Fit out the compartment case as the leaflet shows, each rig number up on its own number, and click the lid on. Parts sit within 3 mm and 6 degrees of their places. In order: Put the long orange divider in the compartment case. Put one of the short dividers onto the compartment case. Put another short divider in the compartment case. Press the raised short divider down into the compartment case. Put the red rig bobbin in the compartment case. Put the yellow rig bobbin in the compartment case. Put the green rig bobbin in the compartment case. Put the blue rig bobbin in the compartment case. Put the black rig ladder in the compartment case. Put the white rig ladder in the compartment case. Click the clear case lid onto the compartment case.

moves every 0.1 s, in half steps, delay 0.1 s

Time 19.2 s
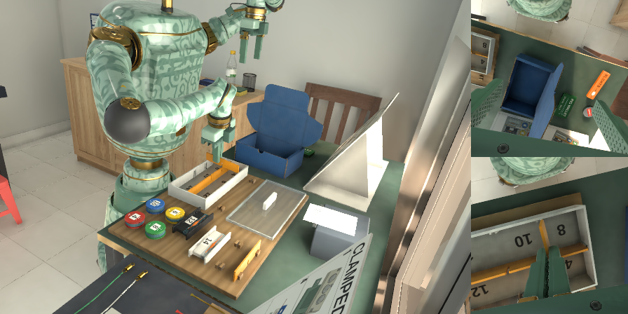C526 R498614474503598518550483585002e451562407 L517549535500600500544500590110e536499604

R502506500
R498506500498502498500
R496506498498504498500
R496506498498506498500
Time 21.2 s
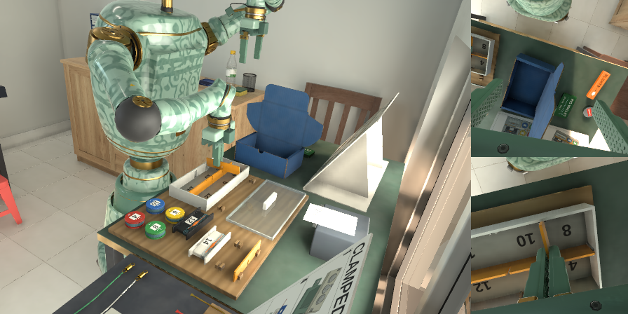C526 R498617473505600506549493587002e456561410 L517549535500600500544500590110e536499604

R498522502493500507500e515514512
R498526502493500507500
R498528502495500507513
R498528502
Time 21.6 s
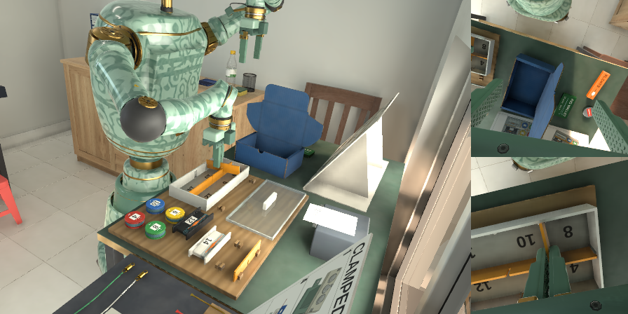C526 R498618473502600501549498587003e460562412 L517549535500600500544500590110e536500604

hold
hold
hold
hold
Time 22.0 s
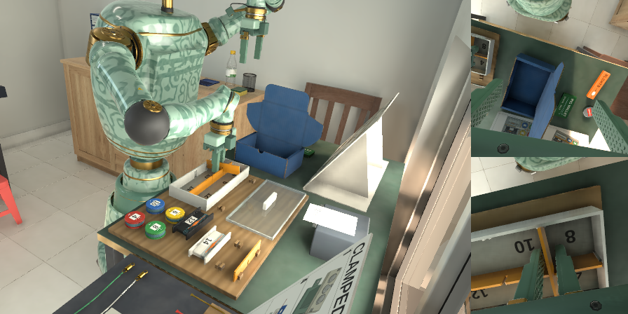C526 R498622473500600501549500587016e460564412 L517549535500600500544500590110e536500604

hold
R500476500
R501454494498498500500
R504448466498486500500
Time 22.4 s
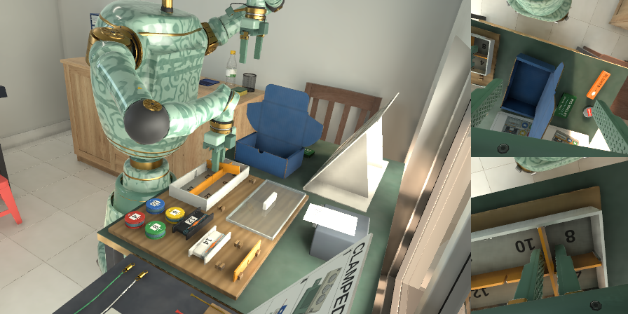C526 R498618473500600501549500587016e461560411 L517549535500600500544500590110e536500604

R510454435500470500503
R515472411502460500500
R518490401500456500500
R518498399500454500500
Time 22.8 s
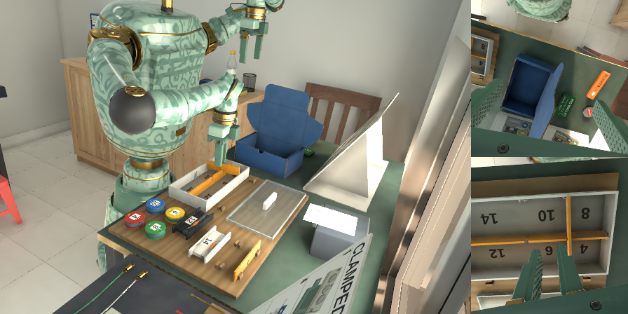C526 R501610458500600501527499596019e449556405 L517549535500600500544500590110e536500604

R516500399500454500500e450512484
R517500397498454500500
R517500397498454498504
R518500399498454498500
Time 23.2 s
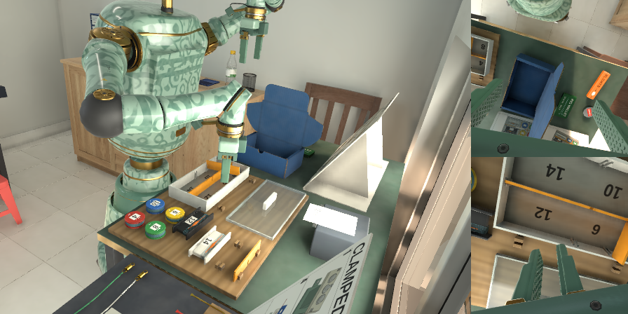C526 R505610435500600501492499600019e440558402 L517549535500600500544500590110e536500604

R519500398498454500504
R519500398498454500500
R518500399498454498500
R519500398498454498500
